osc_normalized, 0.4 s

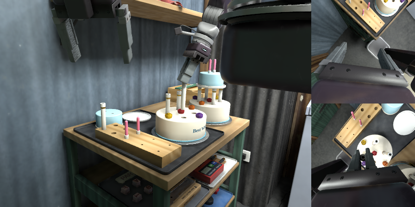R 400 -128 226, 24 35 -90, 82 -57 0, 17. L 342 236 312, 23 -35 -91, -83 -55 0, 94. Base. Camera -9 472 323, 64 -73 -25, -75 -67 2

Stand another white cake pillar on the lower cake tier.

[-0.099, -0.121, -0.062, 0.004, -0.006, -0.001, 0.76, -0.002, -0.002, 0.001, 0.000, 0.000, 0.000, -1.00, 0.000, 0.000, 0.000]
